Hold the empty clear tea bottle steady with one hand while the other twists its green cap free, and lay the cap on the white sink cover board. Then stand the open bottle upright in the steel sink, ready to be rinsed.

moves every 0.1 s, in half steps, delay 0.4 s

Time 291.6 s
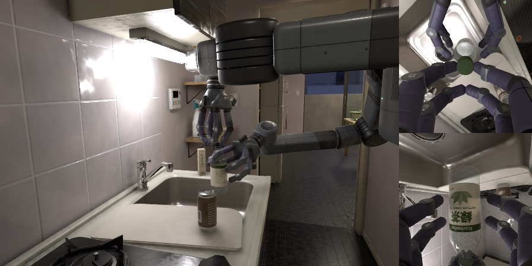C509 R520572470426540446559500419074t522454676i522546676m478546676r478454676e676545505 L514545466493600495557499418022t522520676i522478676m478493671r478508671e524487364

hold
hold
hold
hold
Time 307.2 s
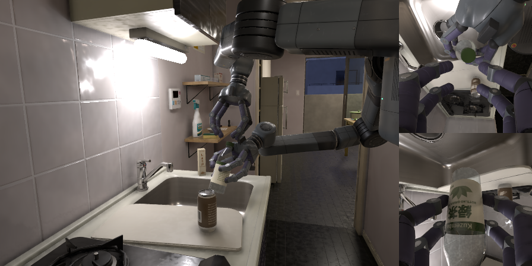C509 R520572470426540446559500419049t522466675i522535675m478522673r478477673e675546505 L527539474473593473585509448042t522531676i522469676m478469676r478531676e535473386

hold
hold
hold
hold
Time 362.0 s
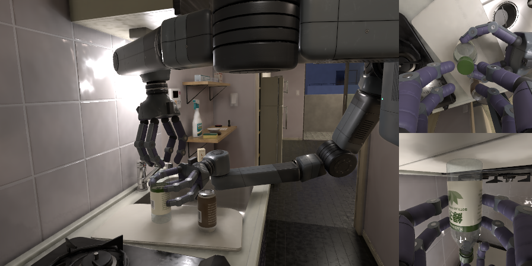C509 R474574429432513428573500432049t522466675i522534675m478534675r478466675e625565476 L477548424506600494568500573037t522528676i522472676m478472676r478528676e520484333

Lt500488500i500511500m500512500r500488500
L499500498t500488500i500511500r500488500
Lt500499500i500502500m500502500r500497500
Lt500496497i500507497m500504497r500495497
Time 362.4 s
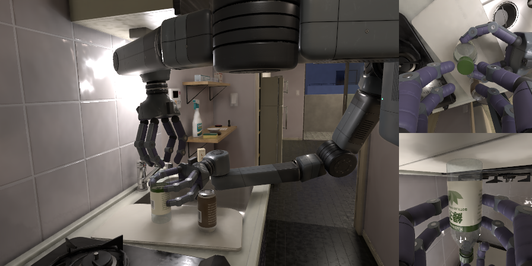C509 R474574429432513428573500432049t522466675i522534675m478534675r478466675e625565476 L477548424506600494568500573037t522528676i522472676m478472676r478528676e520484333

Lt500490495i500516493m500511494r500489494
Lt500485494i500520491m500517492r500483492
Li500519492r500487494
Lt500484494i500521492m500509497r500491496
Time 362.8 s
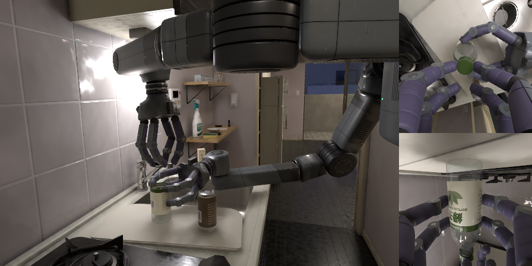C509 R474574429432513428573500432049t522466675i522534675m478534675r478466675e625565476 L477548424506600494568500573025t522522677i522477677m478481676r478518676e520484333

Lr500493498
hold
hold
hold
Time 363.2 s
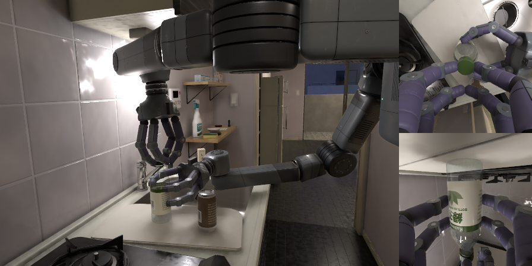C509 R474574429432513428573500432049t522466675i522534675m478534675r478466675e625565477 L477548424506600494568500573022t522521676i522479675m478492670r478507670e520484333

hold
hold
Rt501508498i499488497m499488497r499513497 L500496500
Ri499488497m499488497r499513497
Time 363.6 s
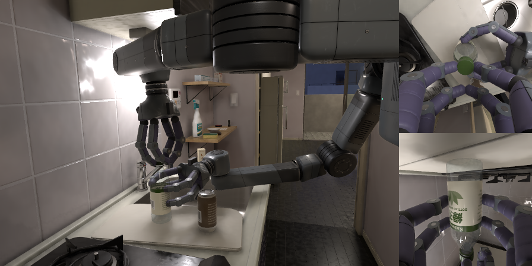C509 R474574429432513428573500432049t522466675i522534675m478534675r478466675e625565477 L477548424506600494568500573022t522520675i522479675m478492671r478507671e520484333

Ri499488497m499488498r499513497
hold
hold
hold
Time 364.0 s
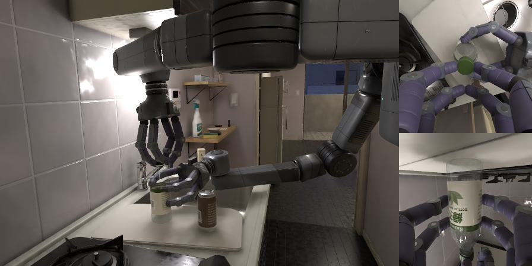C509 R474574429432513427573500432049t522466675i522534675m478534675r478466675e625565477 L477548424506600494568500573022t522520675i522479675m478492671r478507671e520484333

hold
hold
hold
hold
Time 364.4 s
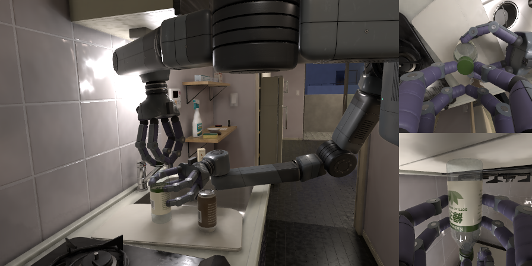C509 R474574429432513427573500432049t522466675i522535675m478534675r478466675e625565477 L477548424506600494568500573022t522520675i522479675m478492671r478507671e520484333

Lt500478491i500531486m500516492r500483491
L500498500500498500500t500475489i500535483m500521489r500479488
L501498502500490500500t500473488i500537482m500522488r500477487
L503498503500482500500m500522488
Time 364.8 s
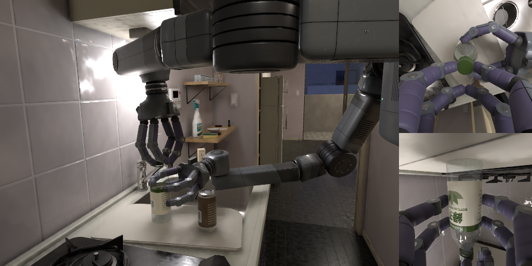C509 R474574429432513427573500432049t522466675i522535675m478534675r478466675e625565477 L477548424506600494568500573022t522520675i522479675m478492671r478507671e520484333

L503496503501474502500
L504496505501464502500
L503498507500448500500
L505498511500434500500
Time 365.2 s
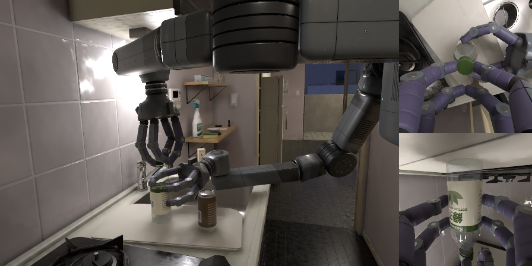C509 R474574429432513427573500432049t522466675i522535675m478534675r478466675e625565477 L477548424507600494566500576021t522519675i522479675m478493671r478506671e520485333

L504498514500418500500
L502496514501408502500
L498496516501404502500
L496496515500402500500
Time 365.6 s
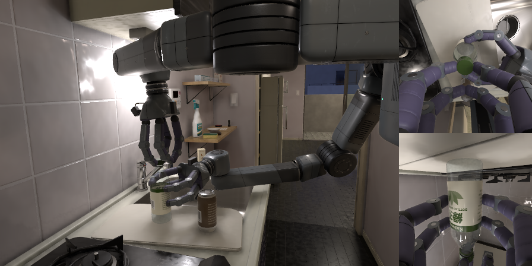C509 R474574429432513427573500432049t522466675i522535675m478534675r478466675e625565477 L478548426508600496541500591021t522519675i522479675m478493671r478506671e520485333

L493496514500402500500
Ri499487497m499487497r499513497 L490498513500402500500
L487496510500402500500
L486496508498400501500
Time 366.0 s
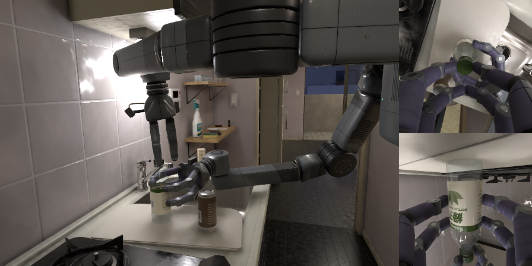C509 R474574429432513427573500432049t522466675i522535675m478535675r478466675e625565477 L478548430508600503466500594021t522519675i522479675m478493671r478506671e520486333

L485496505498400501500
L484496503500402500500
L484496498500402500500
L485496496498402501500
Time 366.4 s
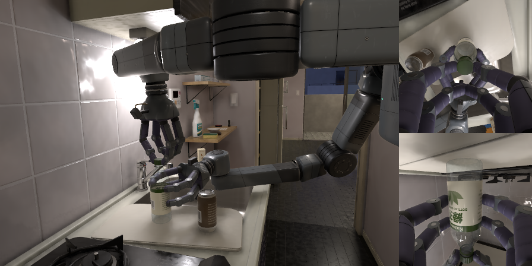C509 R474574429432513427573500432049t522466675i522535675m478535675r478466675e625565476 L476548433504600508411500545021t522519675i522479675m478493671r478506671e520487333

L486498493498402501500
L488498492500402500500
L490496487500402500500
L492496486500404500500
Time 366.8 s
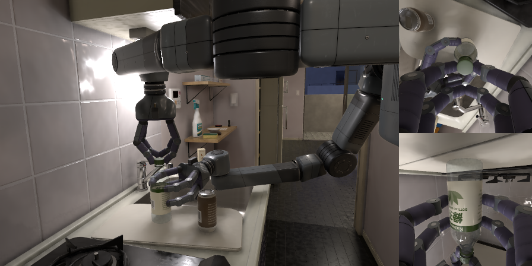C509 R474574429432513427573500432049t522466675i522535675m478535675r478466675e625565476 L472548433499600508402500481021t522519675i522479675m478493671r478506671e520486333

L494496487499418498500
L498500490499436498500
L499502492500454500500
L499500494500470500500
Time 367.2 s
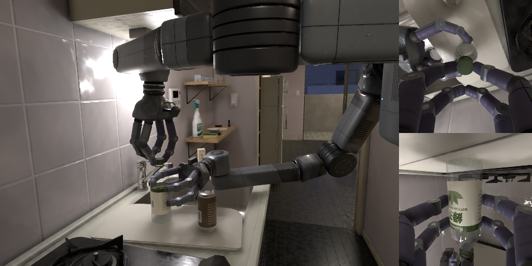C509 R474574429432513427573500432049t522466675i522534675m478534675r478466675e625565476 L469548431493600505442500419021t522519675i522479675m478493671r478506671e520485332

L501496497500486500500
L500492500500496500500
L500486500
L500482500
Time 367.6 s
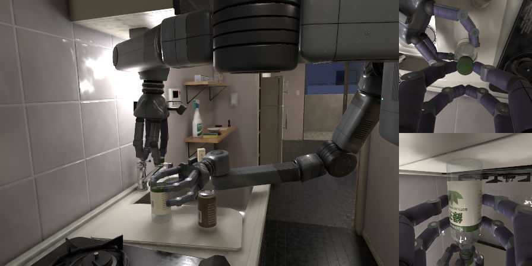C509 R474574429432513427573500432049t522466675i522535675m478534675r478466675e625565476 L468547428492600501492500400021t522519675i522479675m478493671r478506671e520485333

L500486500
L500490500
hold
hold
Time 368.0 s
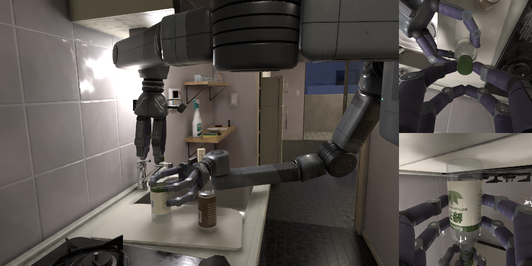C509 R474574429432513428573500432049t522466675i522535675m478534675r478466675e625565476 L468546428492600501496500400021t522519675i522479675m478493671r478506671e520484333

hold
hold
hold
L500502500
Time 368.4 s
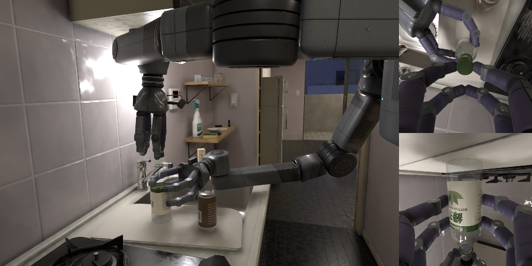C509 R474574429432513428573500432049t522466675i522534675m478534675r478466675e625565476 L468543428492600501496500400021t522519675i522479675m478493671r478506671e520483333

hold
L500502500
hold
hold
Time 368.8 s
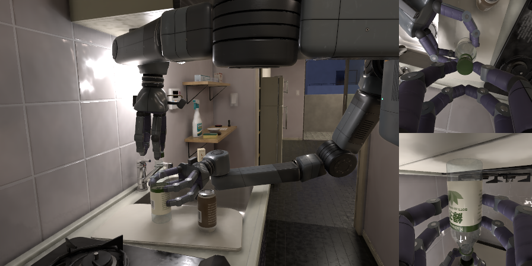C509 R474574429432513428573500432049t522466675i522534675m478534675r478466675e625565476 L468543428492600501496500400021t522519675i522479675m478493671r478506671e520483333

hold
hold
hold
hold
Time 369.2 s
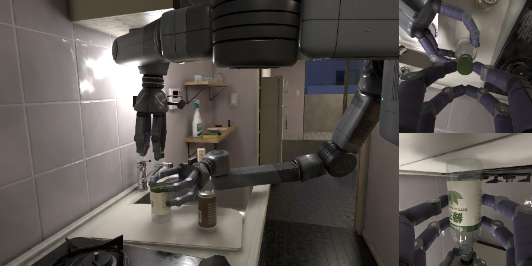C509 R474574429432513428573500432049t522466675i522534675m478534675r478466675e625565476 L468544428492600501496500400021t522519675i522479675m478493671r478506671e520483333

hold
hold
hold
hold
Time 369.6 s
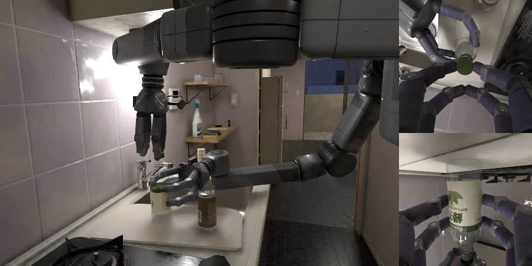C509 R474574429432513428573500432049t522466675i522534675m478534675r478466675e625565476 L468544428492600501496500400021t522519675i522479675m478493671r478506671e520483333

hold
hold
hold
hold
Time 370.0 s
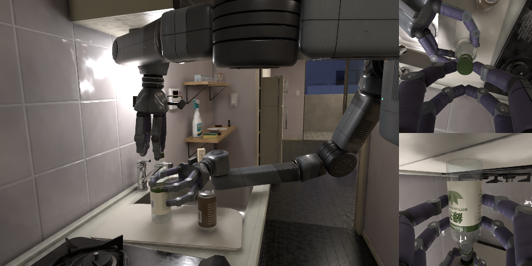C509 R474574429432513428573500432049t522466675i522534675m478534675r478466675e625565476 L468544428492600501496500400021t522519675i522479675m478493671r478506671e520483333

hold
hold
hold
hold
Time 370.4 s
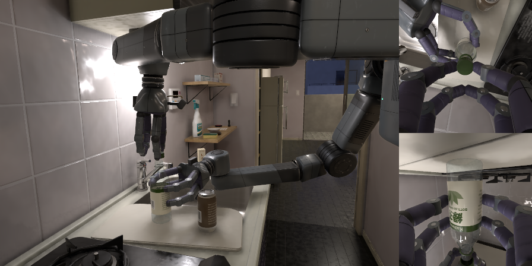C509 R474574429432513428573500432049t522466675i522534675m478534675r478466675e625565476 L468544428492600501496500400021t522519675i522479675m478493671r478506671e520483333

hold
hold
hold
hold
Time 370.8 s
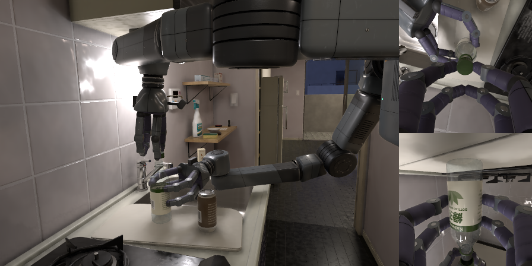C509 R474574429432513428573500432049t522466675i522534675m478534675r478466675e625565476 L468544428492600501496500400021t522519675i522479675m478493671r478506671e520483333

hold
hold
hold
hold
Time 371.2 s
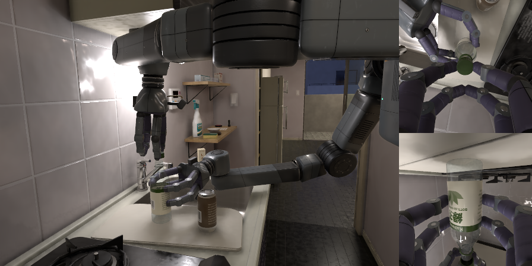C509 R474574429432513428573500432049t522466675i522534675m478534675r478466675e625565476 L468544428492600501496500400021t522519675i522479675m478493671r478506671e520483333

hold
hold
hold
hold
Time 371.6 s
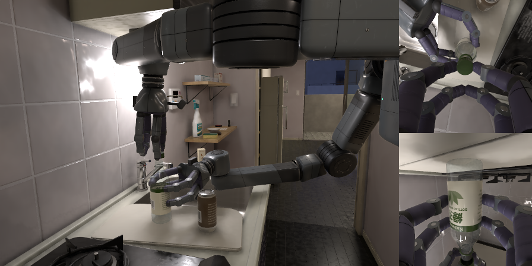C509 R474574429432513428573500432049t522466675i522534675m478534675r478466675e625565476 L468544428492600501496500400021t522519675i522479675m478493671r478506671e520483333

hold
hold
hold
hold
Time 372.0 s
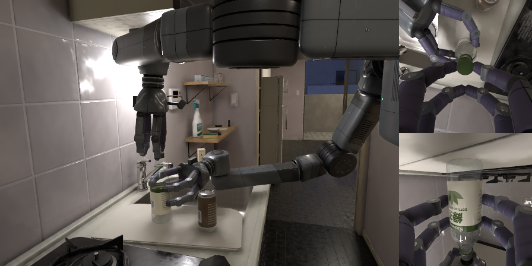C509 R474574429432513428573500432049t522466675i522534675m478534675r478466675e625565476 L468544428492600501496500400021t522519675i522479675m478493671r478506671e520483333

hold
hold
hold
hold
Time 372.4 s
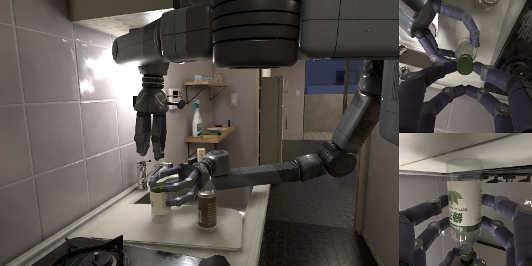C509 R474574429432513428573500432049t522466675i522534675m478534675r478466675e625565476 L468544428492600501496500400021t522519675i522479675m478493671r478506671e520483333

hold
R503494503 L500490500
R510488509500502500500 L497482499t500479491i500532486m500517492r500483492
R523484518500506500500 L497480497t500482492i500528488m500513494r500487494
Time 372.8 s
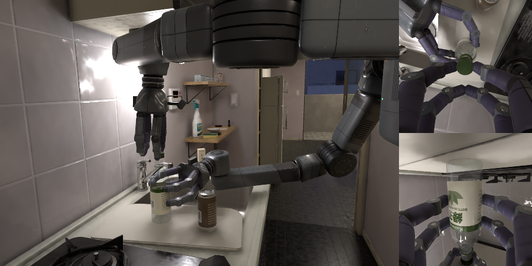C509 R474574429432513428573500432049t522466675i522534675m478534675r478466675e625565476 L468544428492600501496500400021t522519675i522479675m478493671r478506671e520483333

R537486529500510500500 L496486495t500484494i500525491m500510496r500490496
R549490542500514500500 L496500495t500485494i500523491m500508496r500492496
R559496548498516501500 L497520497t500486495i499521492m500507497r500493497
R562500551498516501500e584506502 L494548496t500487495i499520493m500506498r500494497
